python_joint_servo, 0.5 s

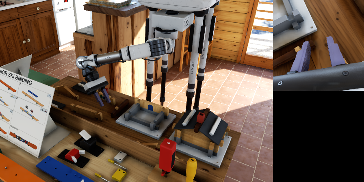R joints -20 109 104 95 96 108 -143, 765 -93 78, 19 63 -75, 96 -29 -1, 32. Torso joints 574. Base. Camera 1568 524 750, -75 -41 -52, -48 88 0
arm.servo_j([-0.348, 1.908, 1.822, 1.665, 1.670, 1.891, -2.490])
arm.gripper.move(0.032)
torso.move(0.574)
base.move(0.000, 0.000, 0.000)

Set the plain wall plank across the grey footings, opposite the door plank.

arm.servo_j([-0.030, 1.880, 2.012, 1.204, 1.471, 1.923, -2.601])
torso.move(0.575)
